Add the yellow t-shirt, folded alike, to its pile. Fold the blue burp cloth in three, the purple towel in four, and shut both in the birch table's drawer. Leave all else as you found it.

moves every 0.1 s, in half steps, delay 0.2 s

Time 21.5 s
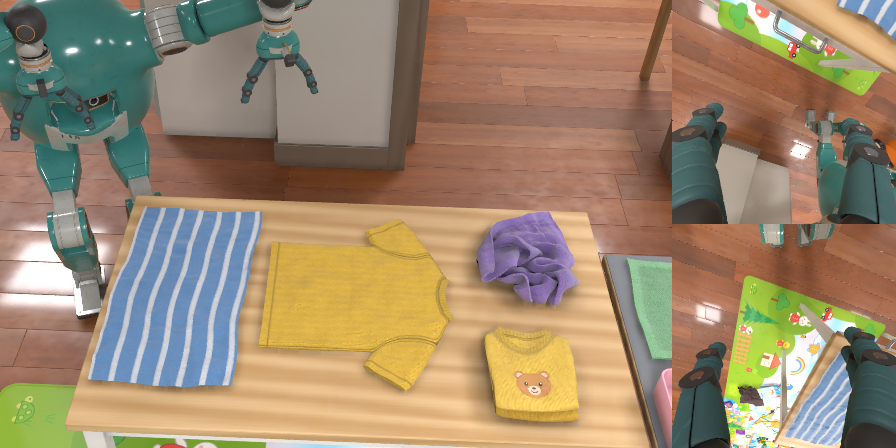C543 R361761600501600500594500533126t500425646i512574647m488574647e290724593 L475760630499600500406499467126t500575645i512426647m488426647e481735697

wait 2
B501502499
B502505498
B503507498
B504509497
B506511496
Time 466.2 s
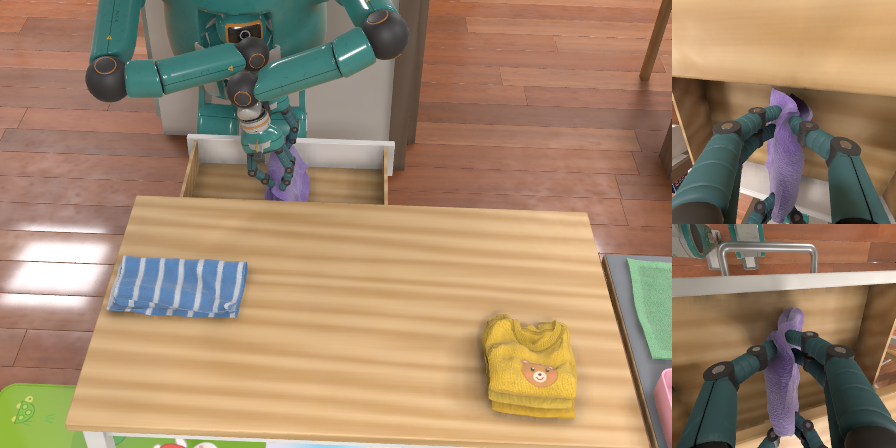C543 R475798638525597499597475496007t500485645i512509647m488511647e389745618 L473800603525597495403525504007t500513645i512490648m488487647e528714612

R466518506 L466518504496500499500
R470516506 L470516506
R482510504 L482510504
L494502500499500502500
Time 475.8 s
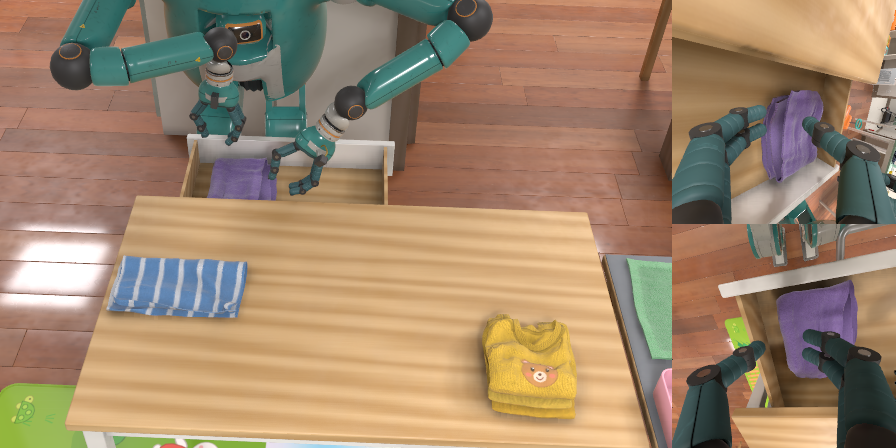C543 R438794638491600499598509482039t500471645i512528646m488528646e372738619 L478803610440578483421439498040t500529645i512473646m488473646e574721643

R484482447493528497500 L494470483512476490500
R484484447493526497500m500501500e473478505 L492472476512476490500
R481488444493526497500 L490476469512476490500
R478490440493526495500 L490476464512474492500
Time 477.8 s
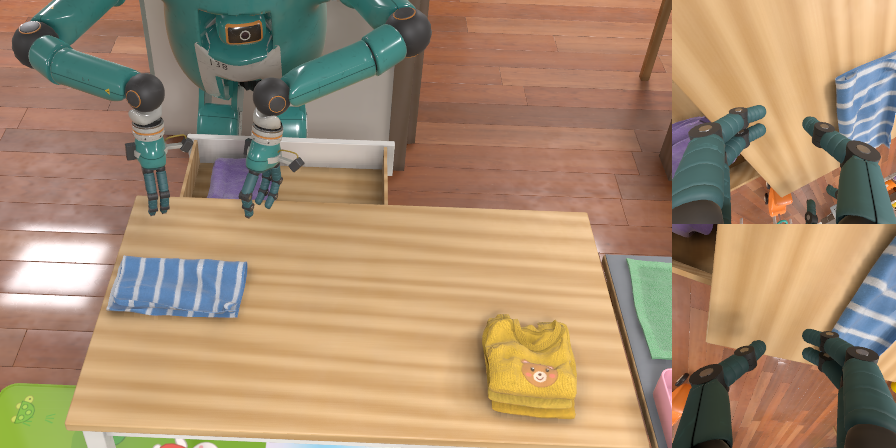C543 R414784569498598482534484408040t500471646i512528647m488528647e355729623 L465787568485597479459475412040t500529645i512473646m488472646e538715615

R483508442494526493500 L474504439501472496500
R485510443496526494500 L474506439501472496500
R486512446496526494500e528500489 L471508436499472497500
R489512449496526494500 L471508436499474497500
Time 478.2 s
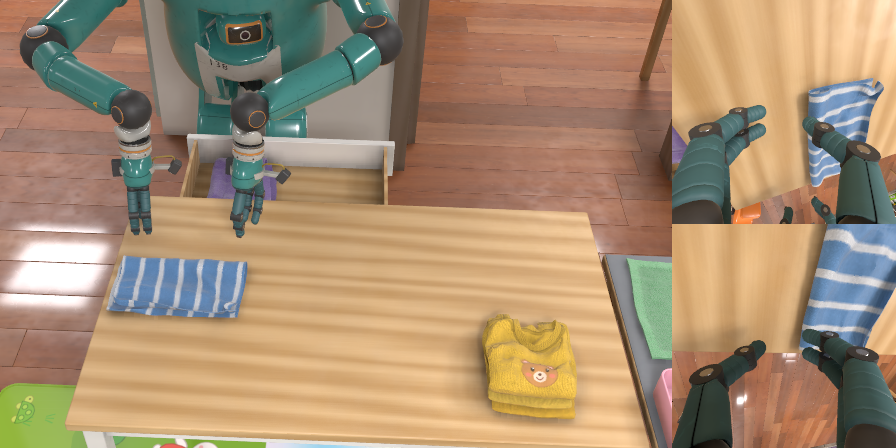C543 R410785555499598479513480403040t500471646i512528647m488528647e359731622 L460788555493597479479478405040t500529645i512473646m488472646e523717611

R492510469498516495500 L483504459499484497500
L494500487498494499500
hold
hold
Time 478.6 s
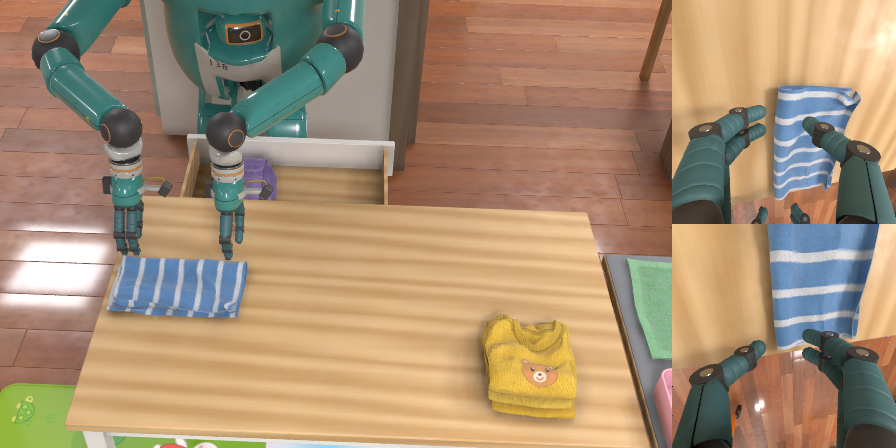C543 R407788545499598478496478402040t500471646i512528647m488528647e365731619 L455789543499598479495479402040t500529645i512472646m488472646e505721610

R498510493t500498500i500502500m500502500 L501510492t500502500i500498500m500498500
R497520484 L502520484502500501500
R498524482 L500522483i500498500
R499520485 L500518487
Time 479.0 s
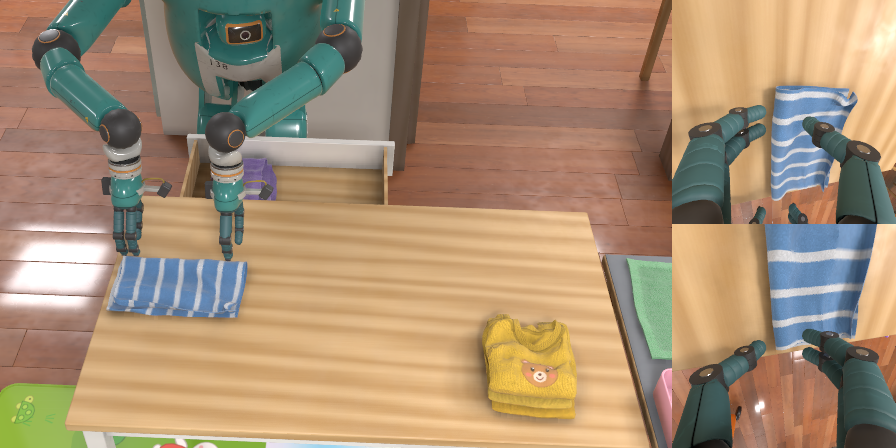C543 R407788545500597478496478403040t500471646i512528647m488529647e365732620 L455790542499597478496478403041t500530645i512472646m488472646e505721610

R498518489 L501518492
R499516491 L500516494
R500514494 L500514494
R501514496 L500512496
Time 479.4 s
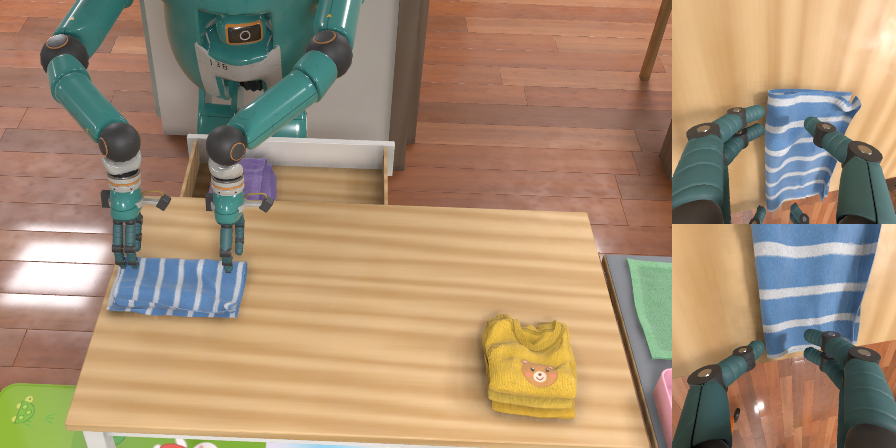C543 R407793541500598478496478403043t500469646i512530647m488530647e369734619 L455794539499598479496479402044t500531645i512471646m488470646e501725610

R501512498 L501510498
R499508497 L501508498
L500506500503500499500
hold
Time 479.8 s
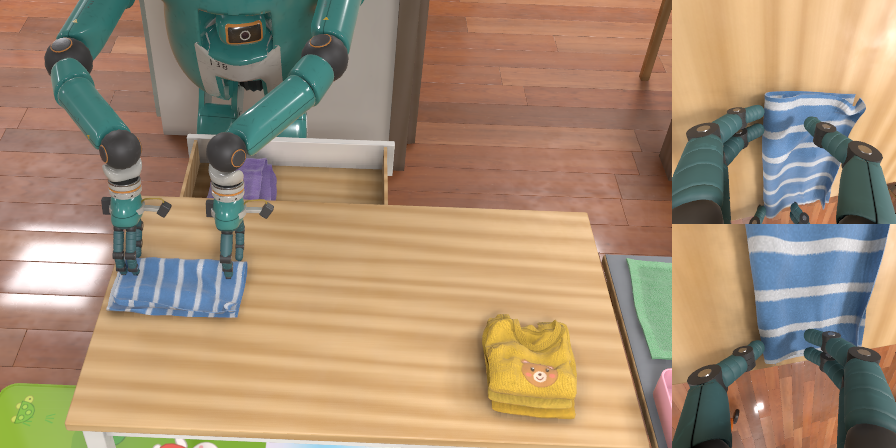C543 R407796540500598478496478403043t500469646i512530647m488530647e371735618 L455797538499598479496479402044t500531645i512470646m488470646e499726610

L498500499500500500500
hold
R500500500
R500504500 L502504501
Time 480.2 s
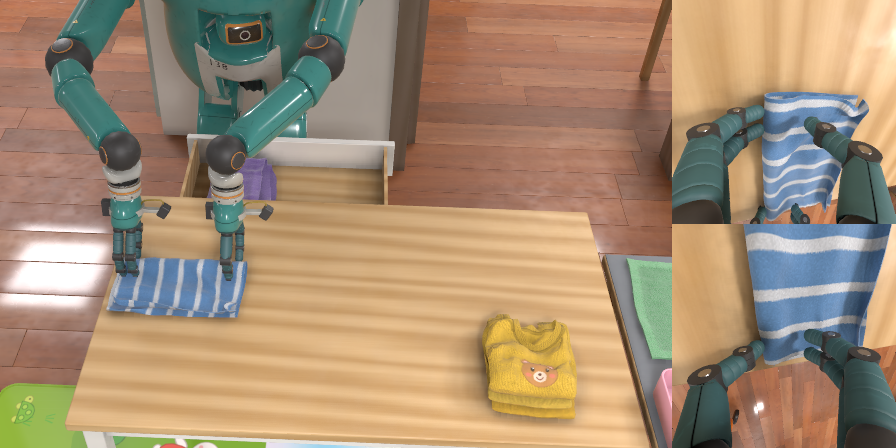C543 R407796540500598478496478403043t500469646i512530647m488530647e371735618 L455798538499598479496479402044t500531645i512470646m488470646e497727611

R500508500 L500508500
R500508500 L500508500
hold
Rt500499500
hold
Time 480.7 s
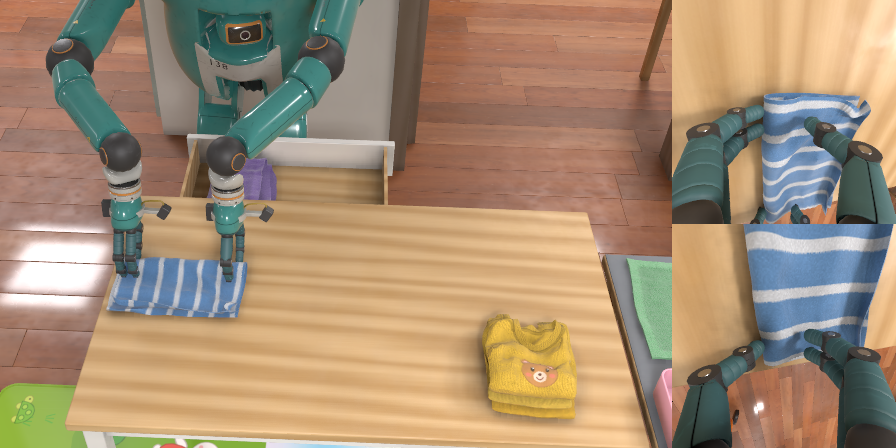C543 R407797540500598478496478403043t500469646i512530647m488530647e371736618 L455799538499598479496479402044t500531645i512470646m488470646e497728611

hold
L500502500
R500504500 L500504500
hold
Rt500498500
hold
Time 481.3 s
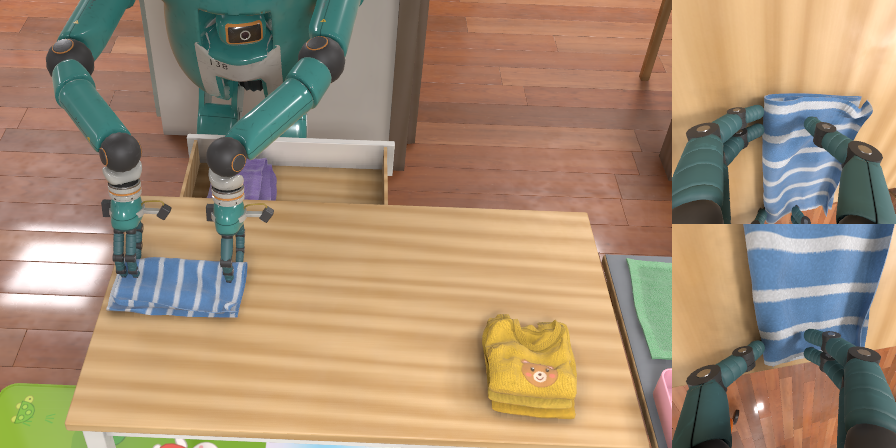C543 R407797540500598478496478403043t500470645i512530647m488530647e371736618 L455799538499598479496479402044t500531645i512470646m488470646e497728611

hold
hold
Rt500498501 L501502498
hold
L500502500
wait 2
R500506500502500501500 L499502497504500500500
R500506500506500500500 L499504497509500499500m500499501
